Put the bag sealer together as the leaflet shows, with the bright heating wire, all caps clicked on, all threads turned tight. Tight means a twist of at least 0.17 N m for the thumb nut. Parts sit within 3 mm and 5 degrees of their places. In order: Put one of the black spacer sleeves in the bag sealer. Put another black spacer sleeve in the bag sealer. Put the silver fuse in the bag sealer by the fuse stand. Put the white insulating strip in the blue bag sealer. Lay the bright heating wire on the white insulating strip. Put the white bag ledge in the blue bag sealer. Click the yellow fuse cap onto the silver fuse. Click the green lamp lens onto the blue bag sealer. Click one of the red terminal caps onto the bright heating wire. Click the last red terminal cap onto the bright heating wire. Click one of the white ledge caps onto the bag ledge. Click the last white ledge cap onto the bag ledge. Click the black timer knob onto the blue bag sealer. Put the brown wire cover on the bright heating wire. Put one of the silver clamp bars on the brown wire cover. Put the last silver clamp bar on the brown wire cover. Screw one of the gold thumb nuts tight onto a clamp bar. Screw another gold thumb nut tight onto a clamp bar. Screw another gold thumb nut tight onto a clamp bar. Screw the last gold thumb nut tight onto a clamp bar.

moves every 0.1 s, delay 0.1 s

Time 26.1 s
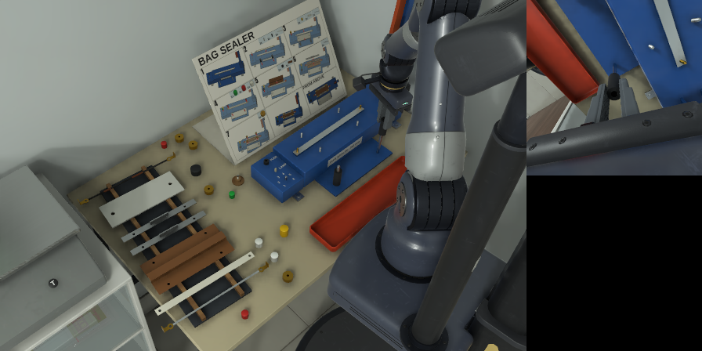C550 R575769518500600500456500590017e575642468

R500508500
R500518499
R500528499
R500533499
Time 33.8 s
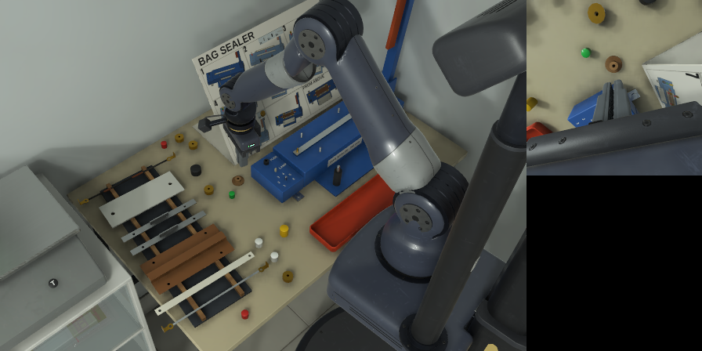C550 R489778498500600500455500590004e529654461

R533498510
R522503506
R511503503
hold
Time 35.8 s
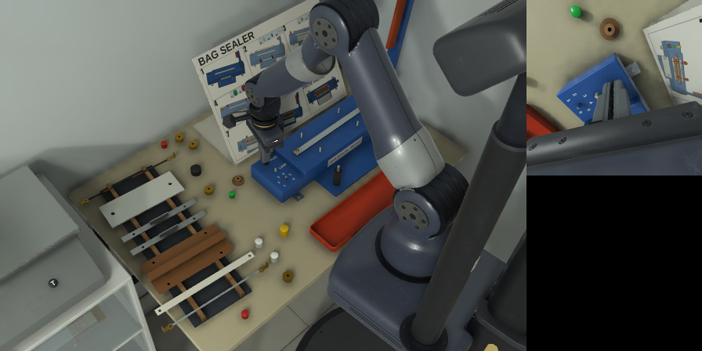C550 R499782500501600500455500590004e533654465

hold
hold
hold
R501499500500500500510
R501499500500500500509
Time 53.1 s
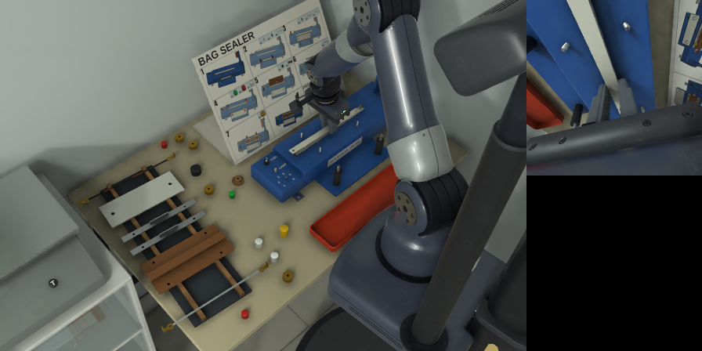C550 R542779525515598514433499575015e552651474

R502501499
hold
R501502499
R501503500
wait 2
R501498499
R501492499
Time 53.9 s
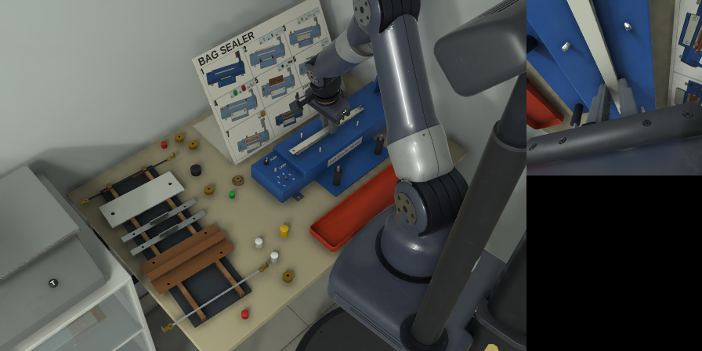C550 R542779525515598514433500574015e552651474

R501487500
R501487500
R500492500
hold
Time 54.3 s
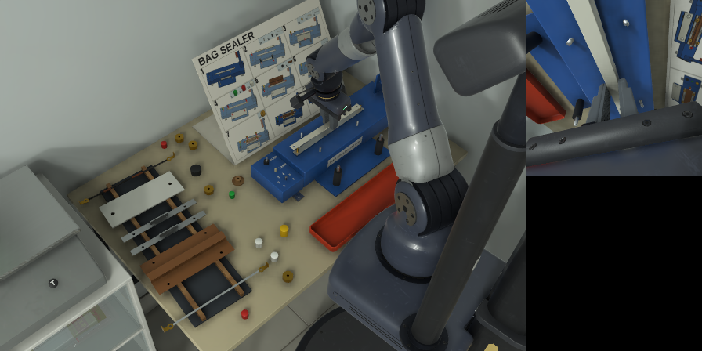C550 R542775525515598514433500574015e553649471

hold
hold
R506502504502501497500
R510505508504501495500
R507504506504500497500
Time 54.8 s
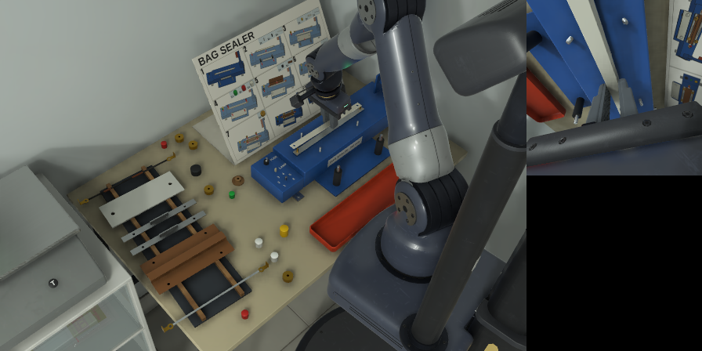C550 R544775526518597515434500575015e553650473

hold
hold
R500499500
hold
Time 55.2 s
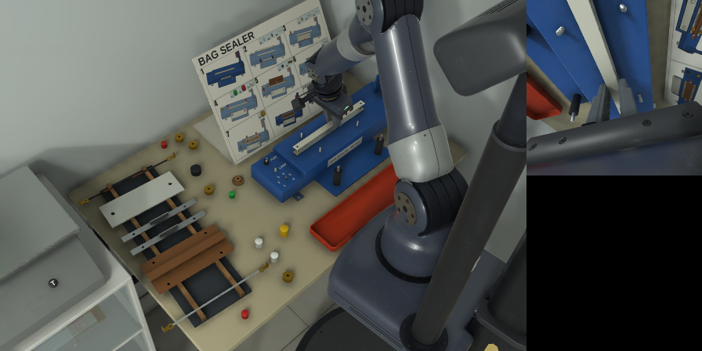C550 R545776527519596518434499575015e553650473

R501501500
R501503500500501499500
R501505500
R501505500
R501505499
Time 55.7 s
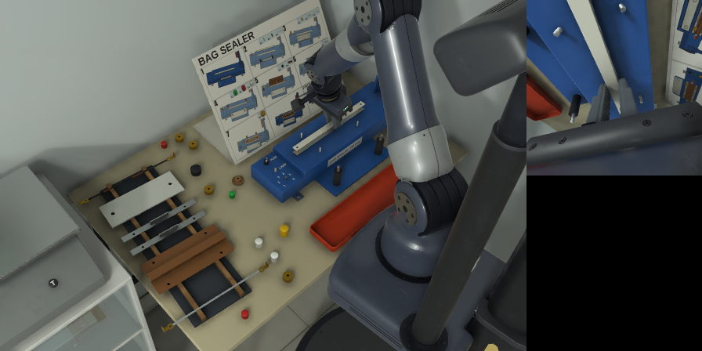C550 R545778528520596518434500575015e552651474

R500505499
hold
hold
hold
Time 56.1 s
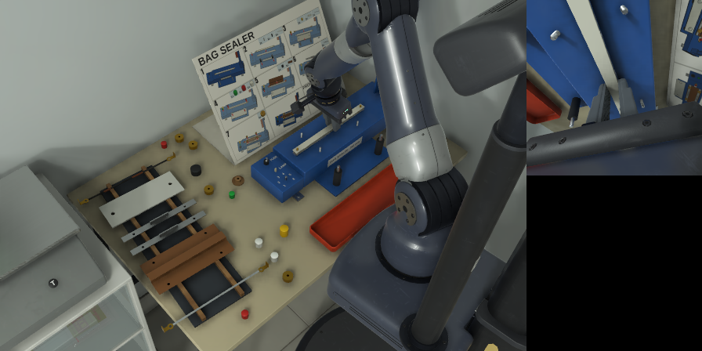C550 R545779528520596518434500575015e552652475

R501502500
R501505500
hold
hold
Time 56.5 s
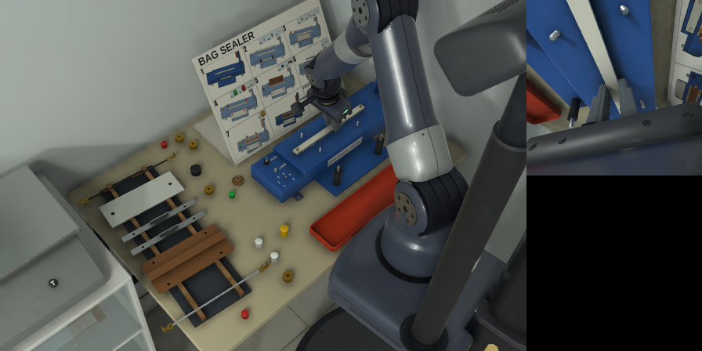C550 R545780528520596518434500575015e551652475

R501504499500500500510
R501504499500500500506
R501504499
R502504498499500500500
R502502497
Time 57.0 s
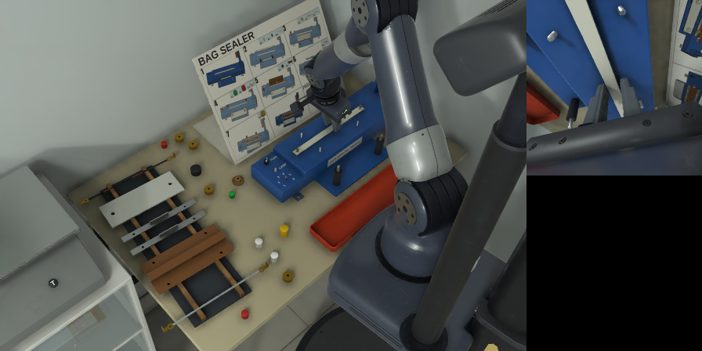C550 R544780528520596518434500575021e551652475

R500490494
R497478489
R488476476
R480484461499501501500
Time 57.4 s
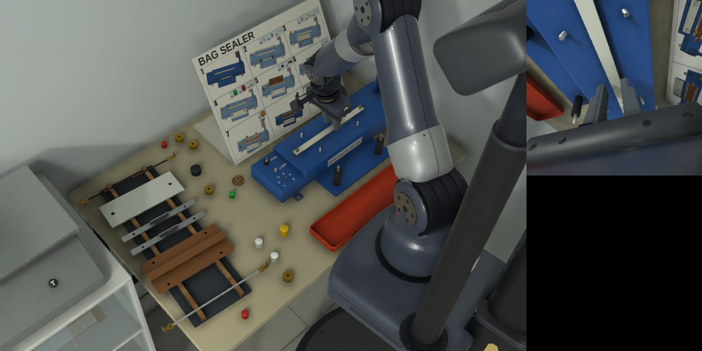C550 R543774525520596517434500575021e552647468

R475494453498501502500
R474501452497501503500
R474504451497501503500
R474504451497502503500
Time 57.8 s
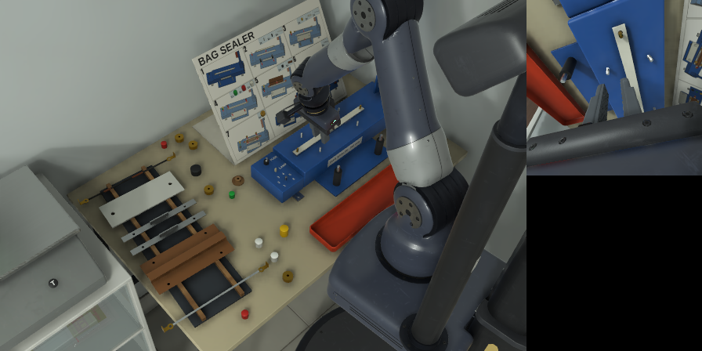C550 R532772505517597515435500576021e547643458

R474505451497502503500
R474505451497502504500
R474505451497502504500
R474504451497501504500
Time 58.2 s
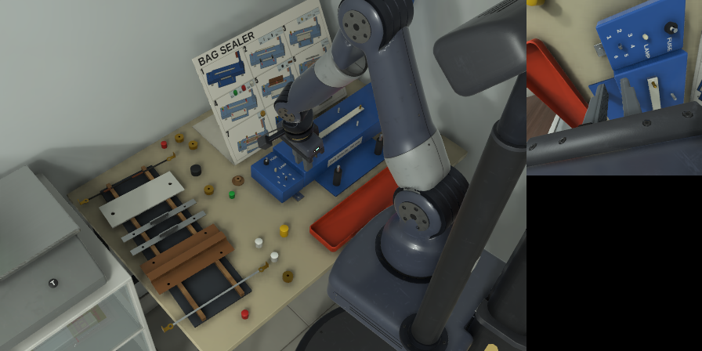C550 R520774483513599511437500578021e541641449

R474504452497501504500
R474505451496502504500
R474505452496502503500
R473505452497502503500
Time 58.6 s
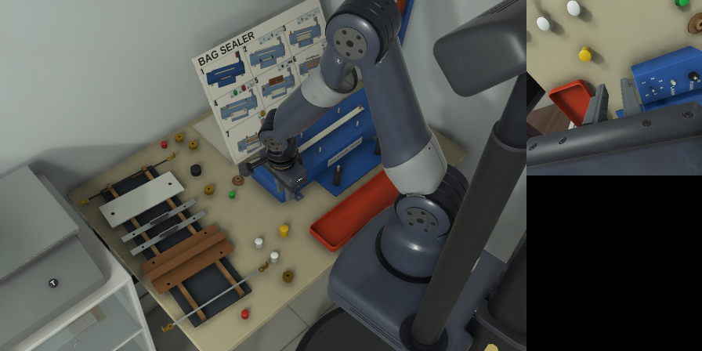C550 R508776462509599507439500579021e535641440

R473505451497502504500
R474504451497502504500
R473504451497501504500
R473505452497501503500
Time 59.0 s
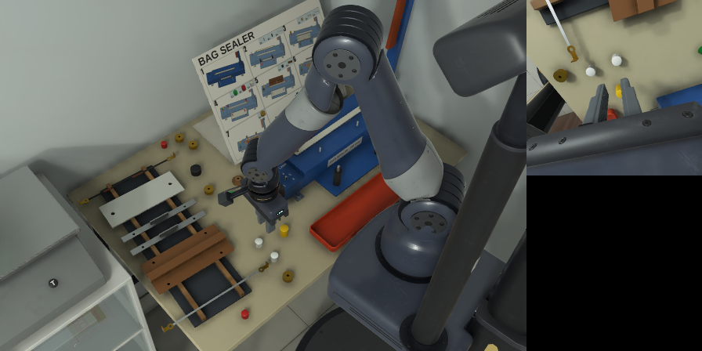C550 R496778441504600503441500581021e529643429

R474506453497501503500
R475506455
R481509465
R488510478
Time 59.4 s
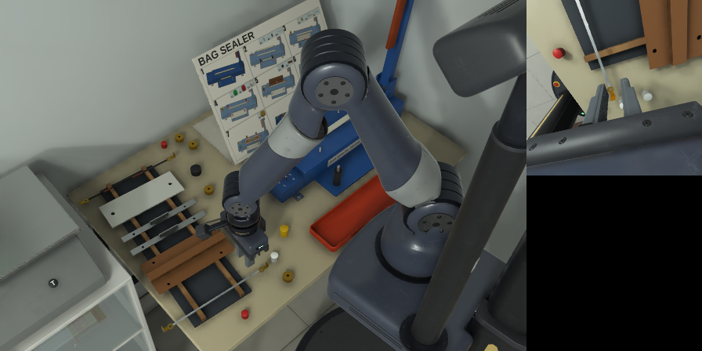C550 R485781421501600501442500581021e522647419

R495507490
hold
hold
hold
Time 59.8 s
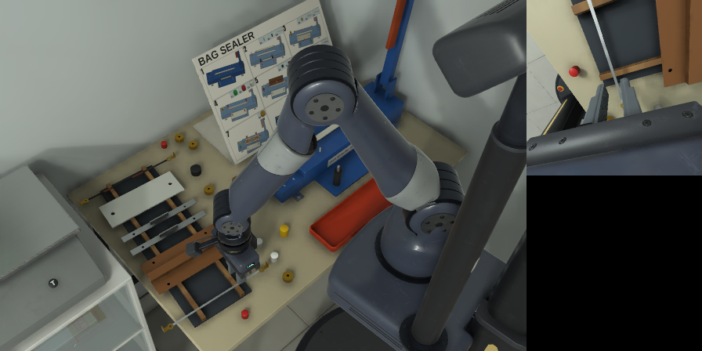C550 R483783417501600501442500581021e520649418

hold
hold
R501499502
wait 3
R488506491
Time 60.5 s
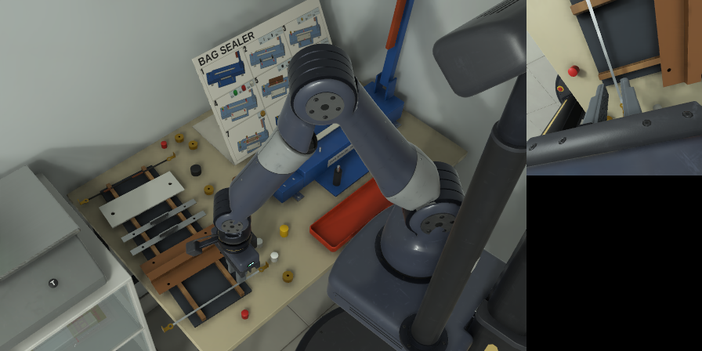C550 R483783418501600501442500581021e520648418

R475512482
R474511481
R481507485
R489510492
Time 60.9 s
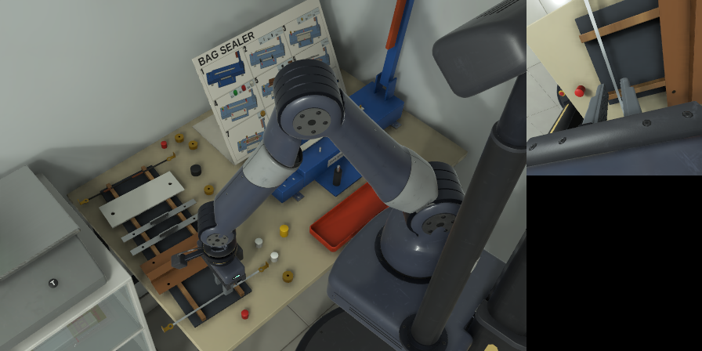C550 R474787411501600501442500581021e513655414

R497514498
R500512500
R501507500
R501503500
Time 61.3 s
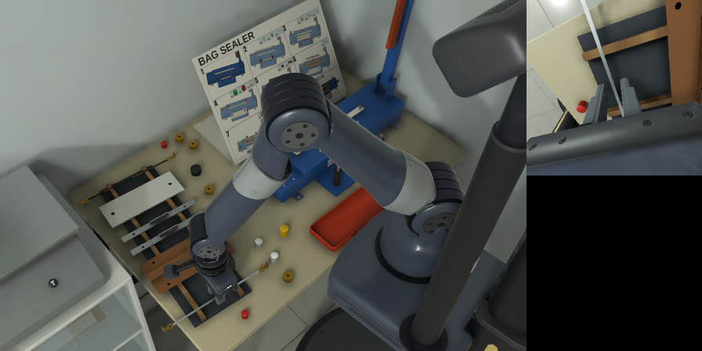C550 R472793410501600501442500581021e510658413

hold
hold
R501499501500500501479
hold
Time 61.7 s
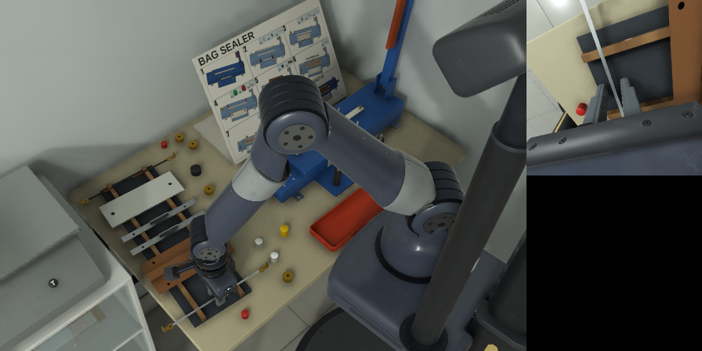C550 R472793410500600501442500581020e510659413

hold
hold
hold
hold
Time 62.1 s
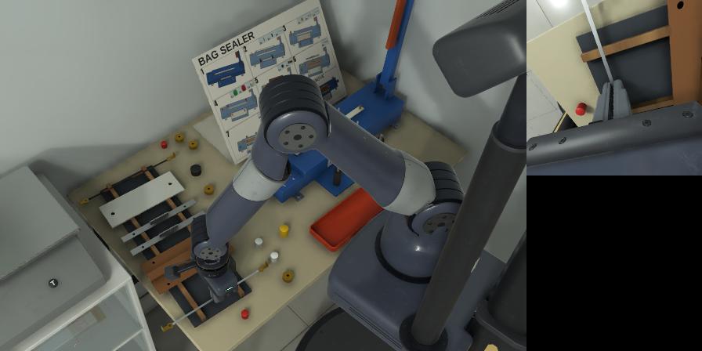C550 R472793410500600501442499581003e510658413

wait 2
R504488505
R508478513
R517477527
R524483538
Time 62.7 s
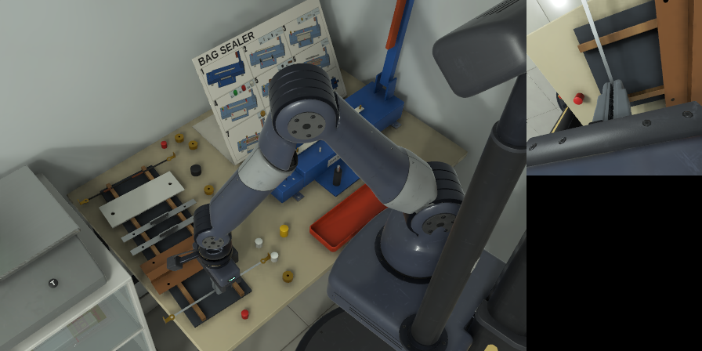C550 R475786416500600500442499581003e516653417

R527488545500499499500
R528491546
R529493547
R528494547501499500500
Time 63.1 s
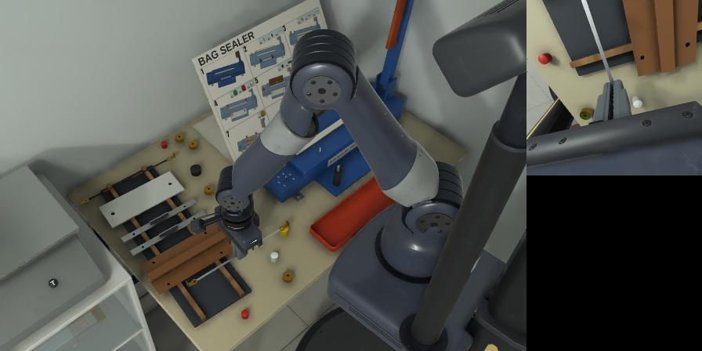C550 R487782435500600500441500581003e523647429

R528493547501498500500
R528493546501498500500
R528493546500498500500
R529494547
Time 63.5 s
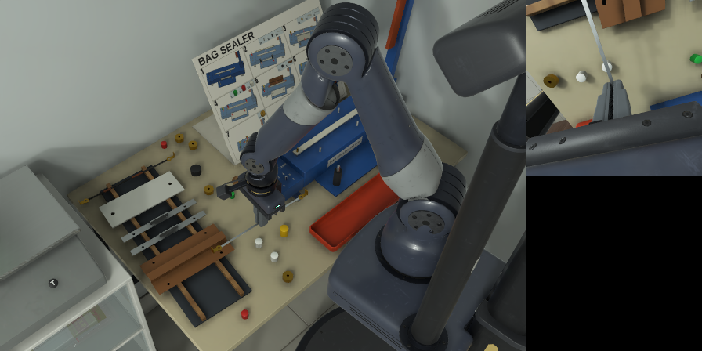C550 R500779455500600500439500579003e532643441

R528493547501499500500
R528493547501498499500
R528493546501498499500
R527494547
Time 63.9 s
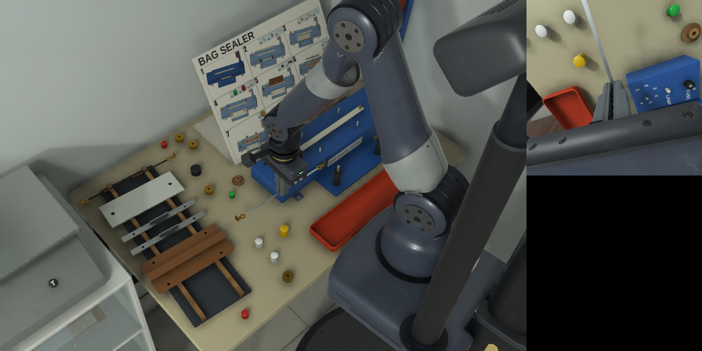C550 R512776475500600500437501578003e541642450

R527494547501498500500
R528493547
R528493547
R528493548500499499500
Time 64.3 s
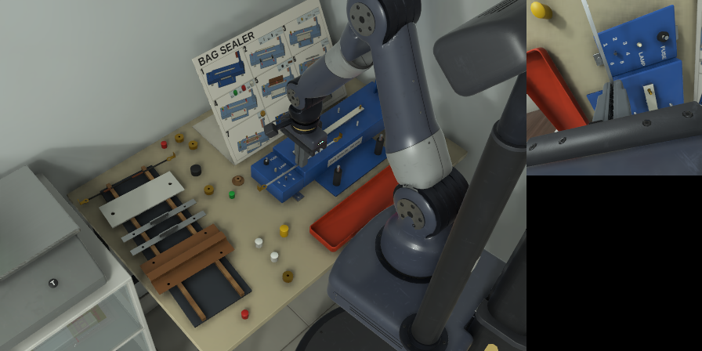C550 R525774496500600500436500577003e549642459

R527493546500498499500
R527494546501498500500
R527497546
R526500543
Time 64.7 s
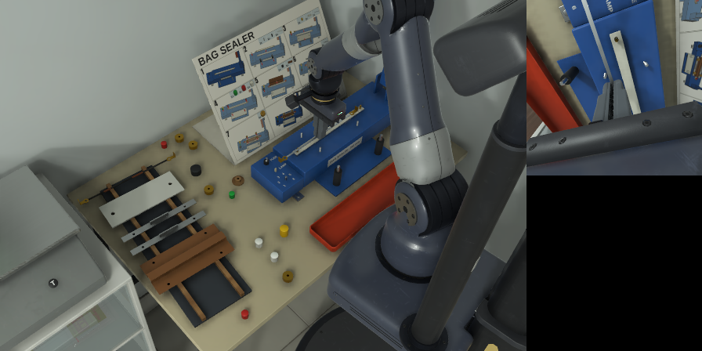C550 R537771516500600500434500575003e556645468

R519507532
R511513517
R504510507
hold
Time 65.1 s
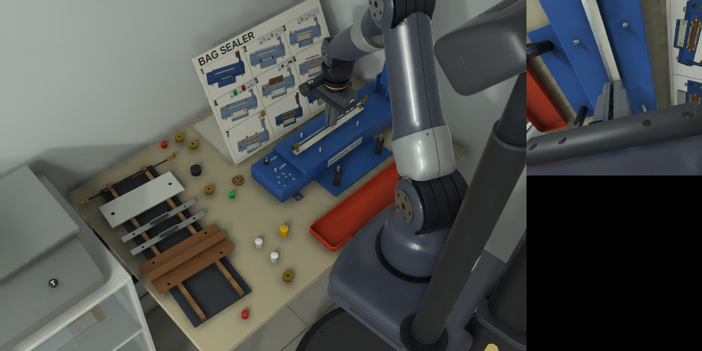C550 R543775525500600500434500575003e558650475

hold
hold
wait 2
R500499498
hold
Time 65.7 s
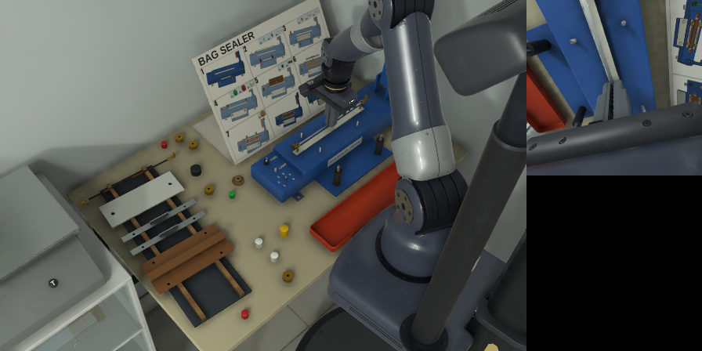C550 R543775525501600500434500575003e558650475

hold
hold
R500504500500499500500
R500507500
R500507499
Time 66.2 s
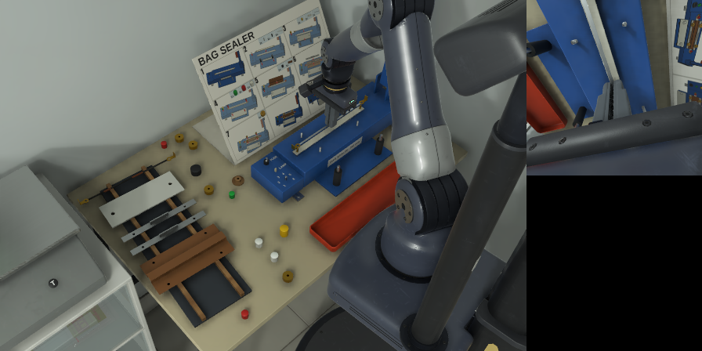C550 R542776525501600500434500575003e558651476

R500506499
R500506500
R500506500
R500503499
